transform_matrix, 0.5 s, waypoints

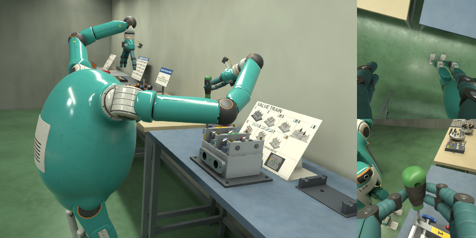R 470 -132 1226, -22 82 -52, 97 26 0, 25, tips 0 -22 145, 12 21 146, -12 19 146. L 337 430 1255, 0 0 -100, 0 -100 0, 126, tips 0 75 145, 12 -74 147, -12 -74 147. Base. Camera -417 -1158 1400, 56 79 -24, 82 -56 7
right matrix: -0.137 0.966 -0.220 0.470 0.505 0.259 0.823 -0.132 0.852 0.002 -0.523 1.226; gripper: 0.025; thumb: 0.000 -0.022 0.145; index: 0.012 0.021 0.146; middle: -0.012 0.019 0.146
left matrix: 1.000 0.001 0.003 0.337 0.001 -1.000 -0.002 0.430 0.003 0.002 -1.000 1.255; gripper: 0.126; thumb: 0.000 0.075 0.145; index: 0.012 -0.074 0.147; middle: -0.012 -0.074 0.147
base: 0.000 0.000 0.000

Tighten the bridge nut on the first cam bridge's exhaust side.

right matrix: 0.038 0.996 0.075 0.473 0.526 -0.084 0.847 -0.131 0.850 0.007 -0.527 1.226; gripper: 0.010; thumb: 0.000 0.006 0.132; index: 0.012 -0.001 0.137; middle: -0.012 0.000 0.138
